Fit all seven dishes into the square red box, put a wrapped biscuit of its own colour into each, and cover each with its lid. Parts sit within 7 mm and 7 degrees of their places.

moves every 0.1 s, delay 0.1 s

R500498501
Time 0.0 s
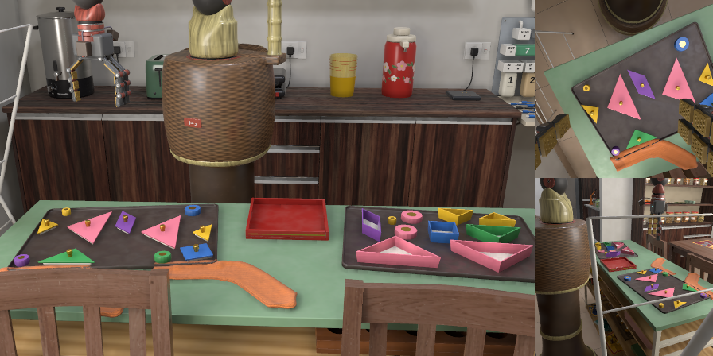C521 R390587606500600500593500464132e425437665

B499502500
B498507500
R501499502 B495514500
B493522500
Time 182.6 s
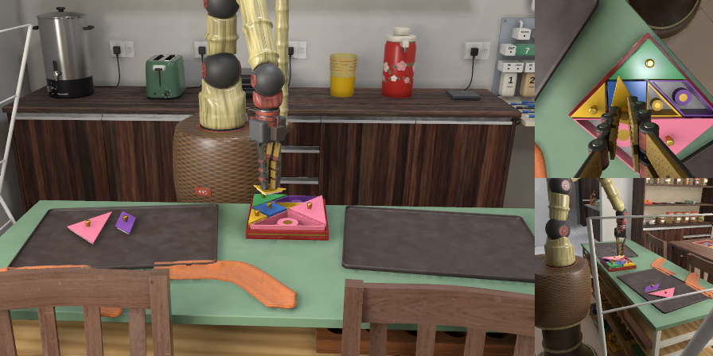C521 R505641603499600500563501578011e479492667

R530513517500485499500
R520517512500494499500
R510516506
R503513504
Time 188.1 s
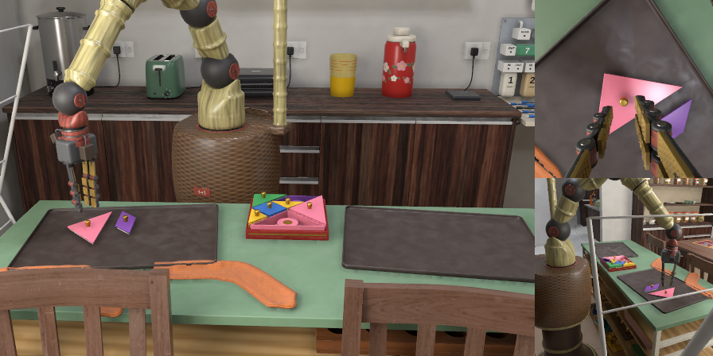C521 R379648587501600500553500585030e420508652

hold
hold
hold
R501499500
Re497498493
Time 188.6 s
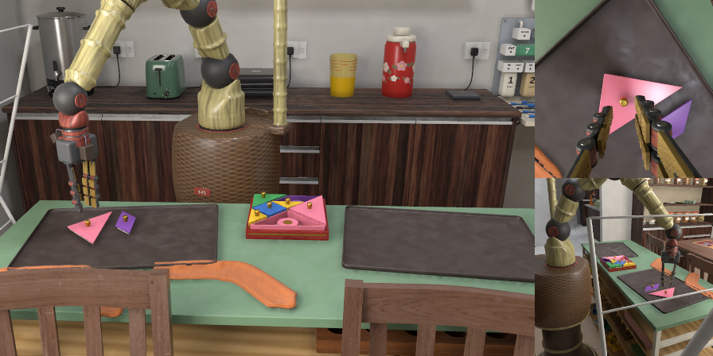C521 R379648587500600500553500585030e420508652

hold
hold
hold
R501507502
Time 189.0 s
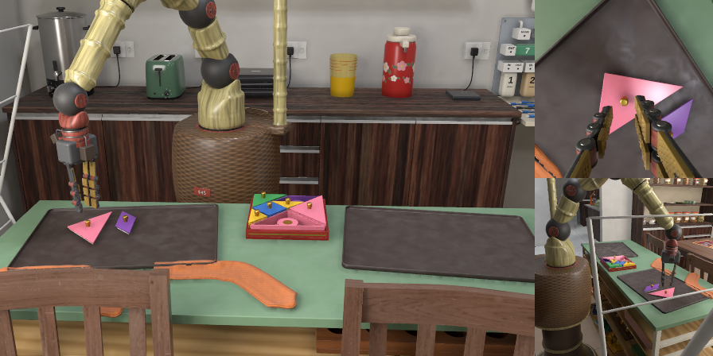C521 R379649587500600500553500585030e420507652

R501516502
R500523502
R499521501
R500516501
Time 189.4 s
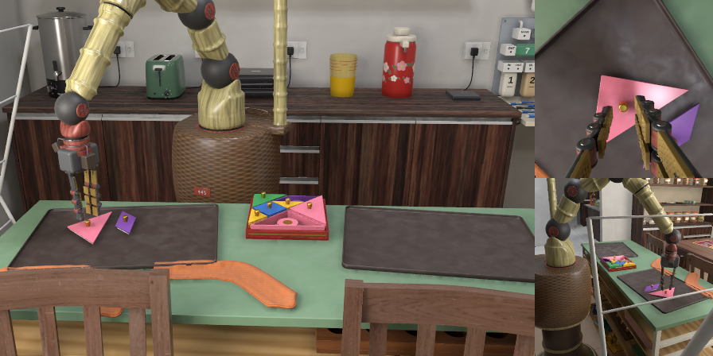C521 R379657587501600500553499585030e417512649

R501511501499500501470
R501506501
R501502501
hold
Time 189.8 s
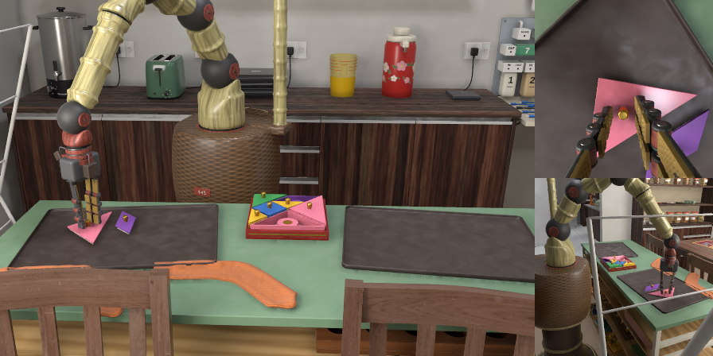C521 R379661587500600499553501585030e417514647

hold
hold
hold
hold
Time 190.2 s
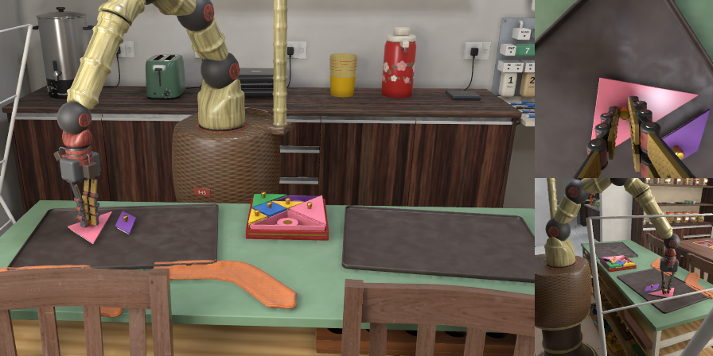C521 R379661587500600499553501585013e417514647

hold
R500486501
R502472501500501500500
R512459500500503500500
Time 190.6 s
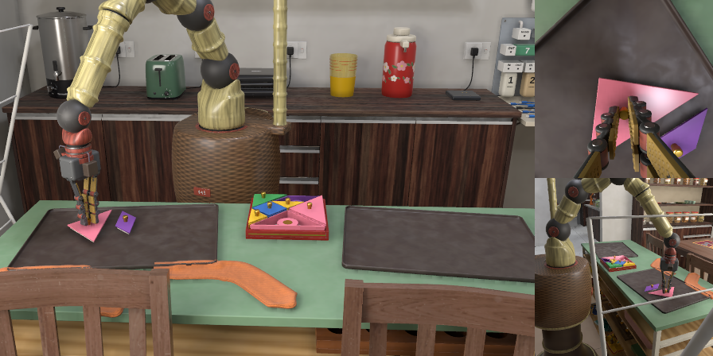C521 R379656587500600499553501585012e418511650

R525456501501506500500
R541462500501512500500
R554472499500518499500
R562485499500522499500
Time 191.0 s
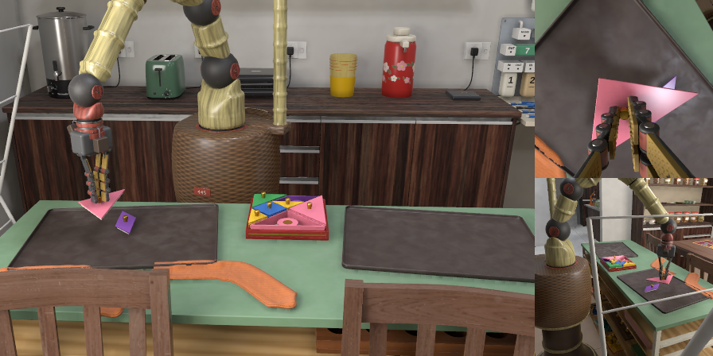C521 R394641587499600499566501575012e430500656

R563491499500524499500
R563496500501525499500
R563498501500525499500
R564499501500525499500
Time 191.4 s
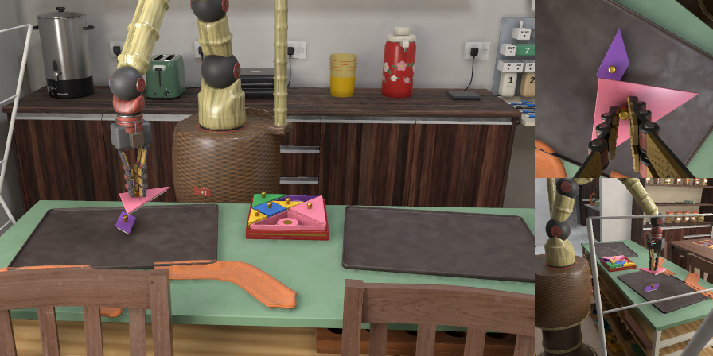C521 R420639587499600500588501548011e443496658

R564498501500525499500
R563498500500525499500
R563499500500525499500
R563499501500525499500
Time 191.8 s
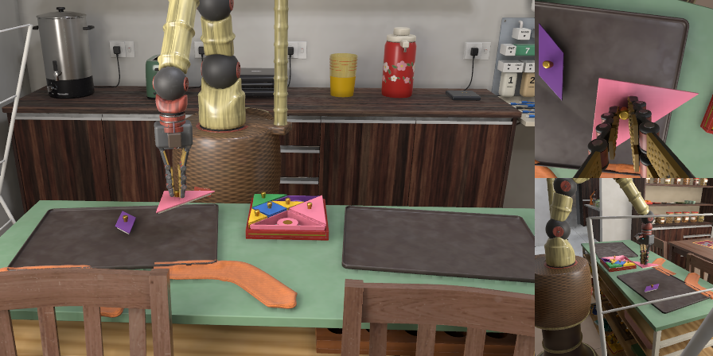C521 R447639586499600500599501514011e455494659

R563499501500525499500
R563499500499525499500
R564499500499525499500
R564499500500525499500
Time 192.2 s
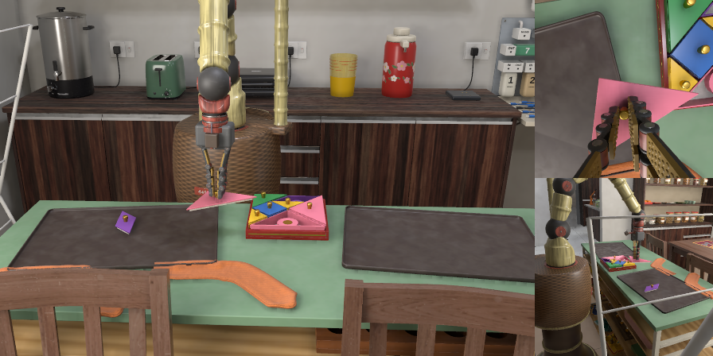C521 R473639586499600500598501478011e466494659

R563499500500525498500
R560501500500523498500
R557503501499519499500
R551506501499513499500
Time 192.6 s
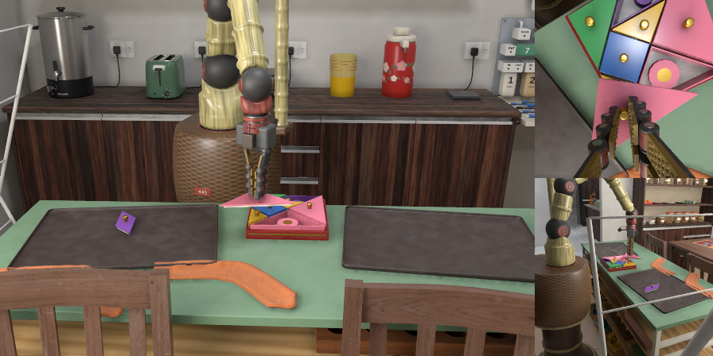C521 R498640586499600500586501448011e478496657

R543509501500508499500
R531513500
R520516500
R510516501
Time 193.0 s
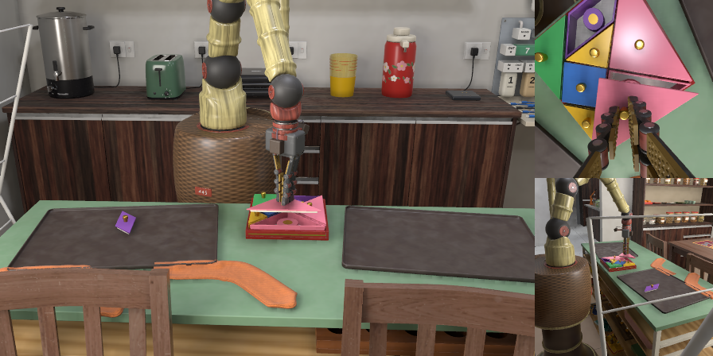C521 R513646586499600500582501442011e485501654

R503512502
R500505501
R499500501
hold
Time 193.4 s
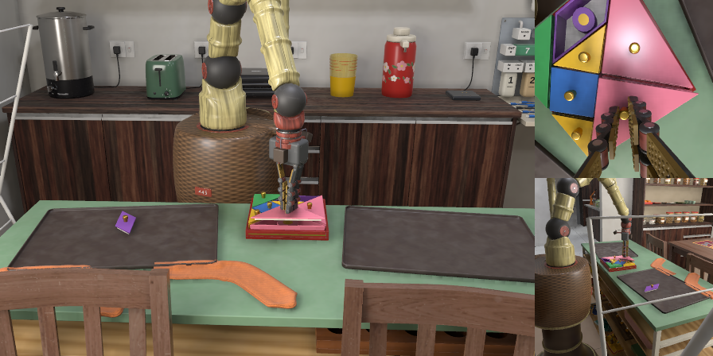C521 R513649586500600500582500442011e486503652

hold
R500498501
hold
hold
R499498501
Re502498494
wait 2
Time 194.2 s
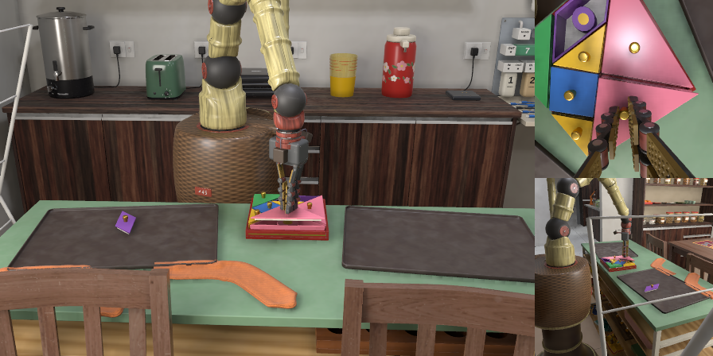C521 R513649586500600500582500442011e486502651

hold
R500501502
R500504503
R499506502
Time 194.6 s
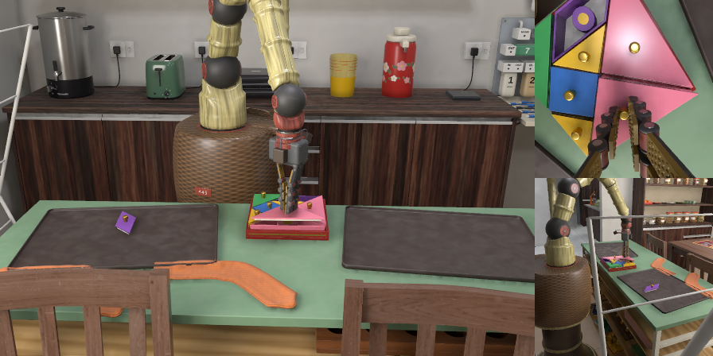C521 R514650586500600500582500442011e487503651

R498505500
R499505500
R500504501
R500502502
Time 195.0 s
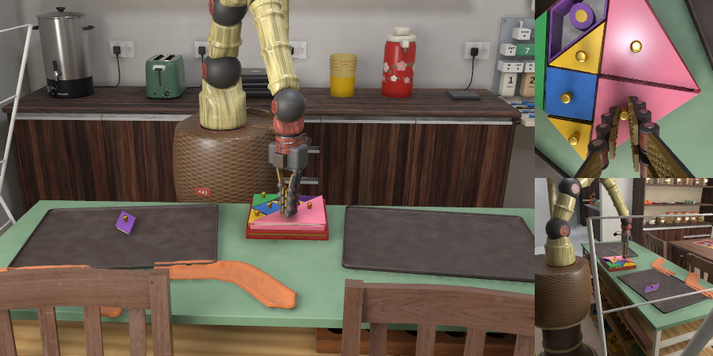C521 R513653586500600500582500442011e487504649

hold
hold
hold
R499499501500501500511
hold
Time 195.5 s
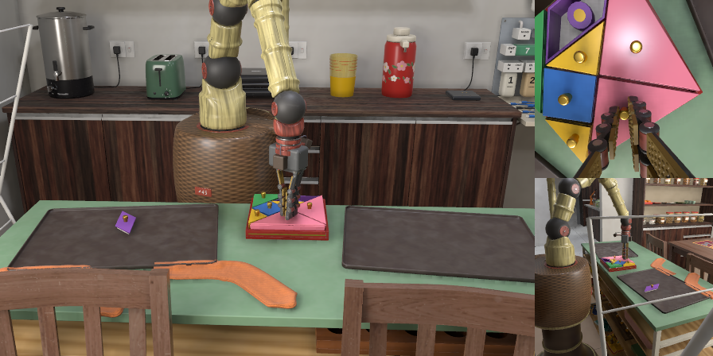C521 R513654586500600500582500442011e487505649

R499499501500500500500
hold
hold
hold
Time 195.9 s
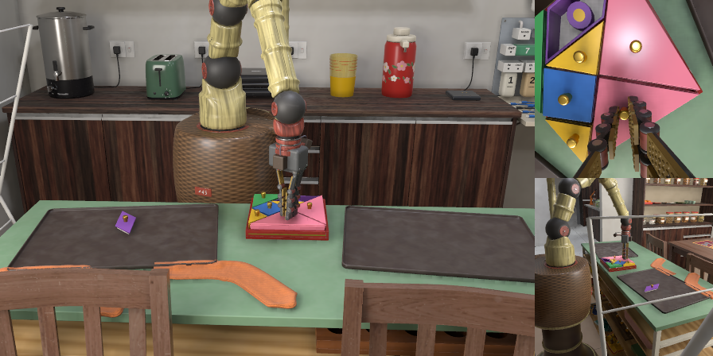C521 R513654586500600500581500442016e487505649

hold
hold
R500496502
R498486502
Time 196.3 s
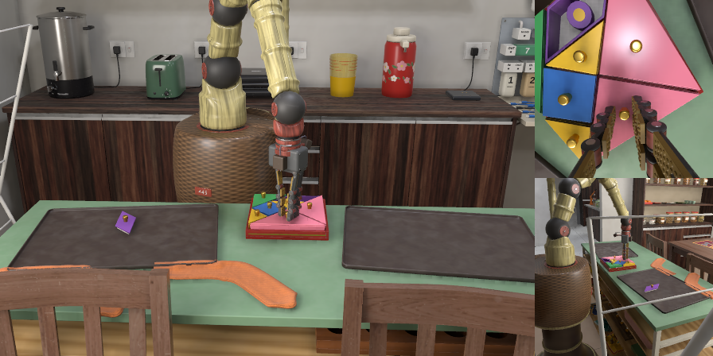C521 R513654586500600500581500442023e487505649

R494475501500500500507
R478472502
R460477504
R444485506
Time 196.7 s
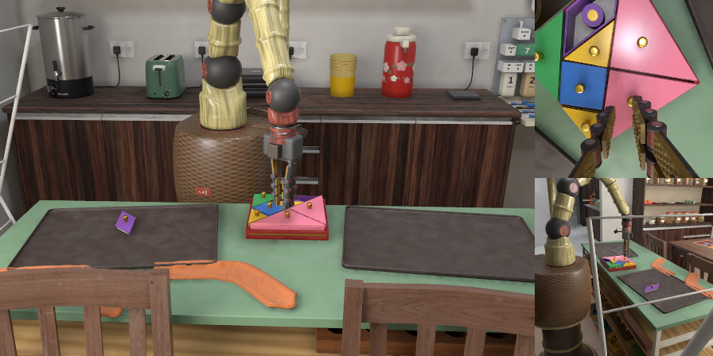C521 R505645587500600500581500442028e481498655

R437490506
R434495506
R433497506
R433498507
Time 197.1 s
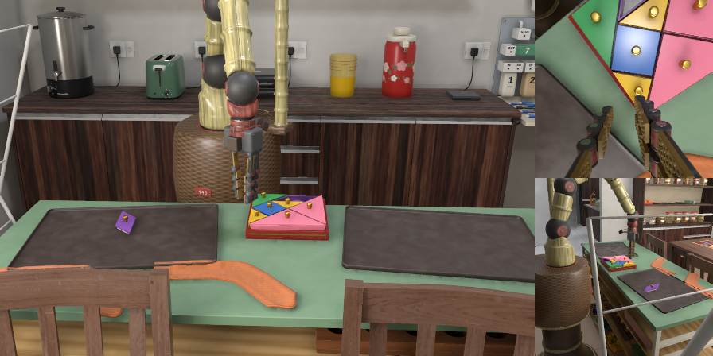C521 R478642589501600500581499442030e468495658

R432499507
R432499507
R432499507500500501500
R432498507
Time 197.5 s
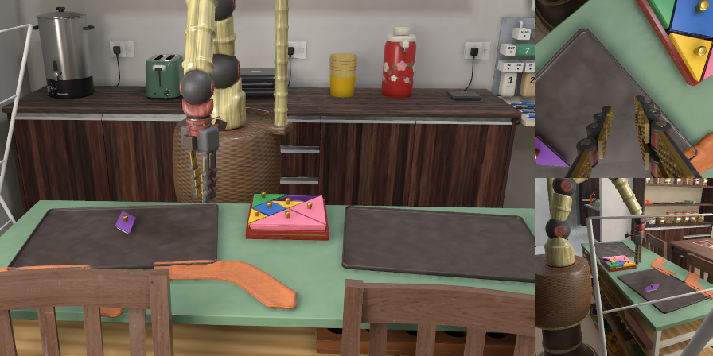C521 R450642591501600500581499442030e455494659

R433499506
R434500506
R436501506
R442502505
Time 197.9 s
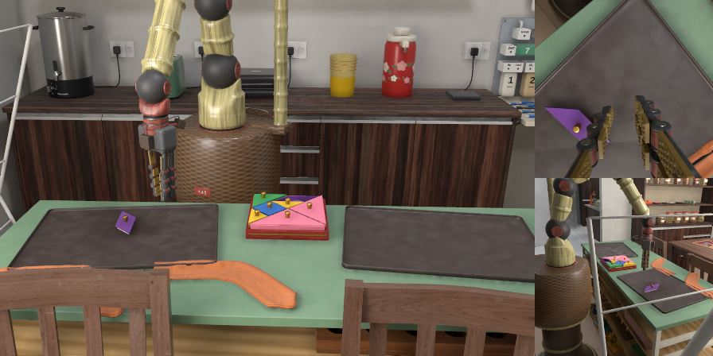C521 R423643593501600500581499442030e443495660

R450504505
R460506504
R468508504
R479510503
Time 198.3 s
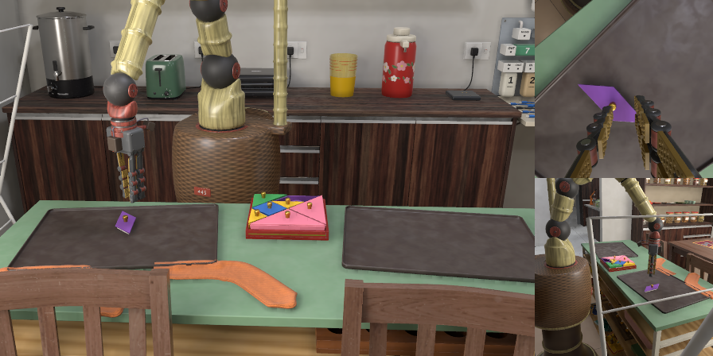C521 R405645594501600500581499442030e434498658

R489509502
R496505501
hold
hold
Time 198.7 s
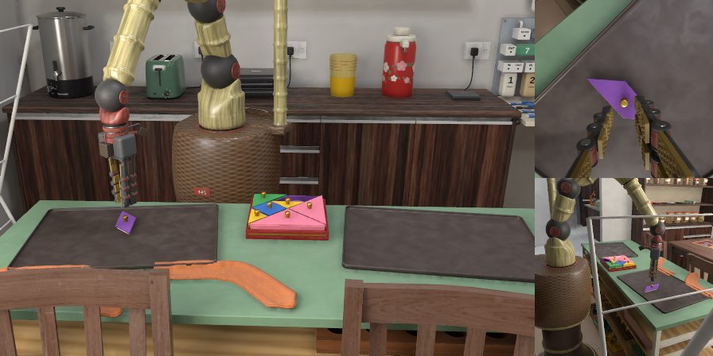C521 R402648595500600500581500442030e432500657

R500499501
R500499501
hold
R500503501
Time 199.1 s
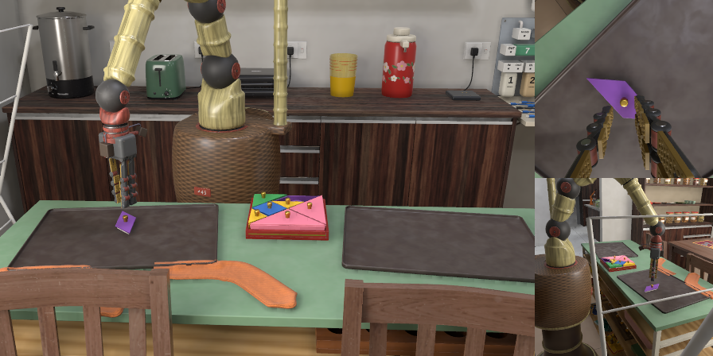C521 R402648595500600500581500442030e432500657

R500512501
R499520501
R499522501
R499519501
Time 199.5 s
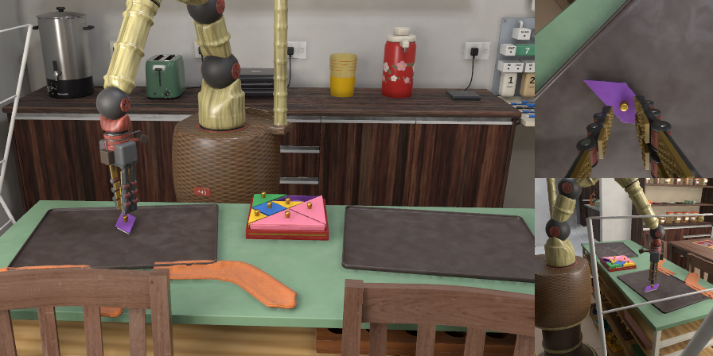C521 R402656594500600500581500442030e430504653

R500514502
R501509502499499500471
R500504501
hold
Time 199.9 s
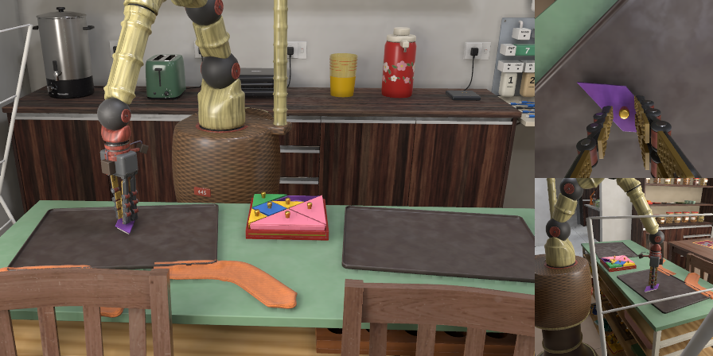C521 R402661595500600500582500443029e429507651

hold
hold
hold
hold
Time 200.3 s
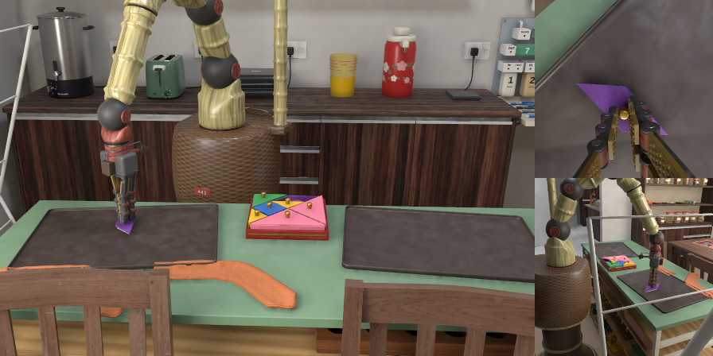C521 R402661594500600500582500443012e429507651

hold
hold
R501486501
R502473502
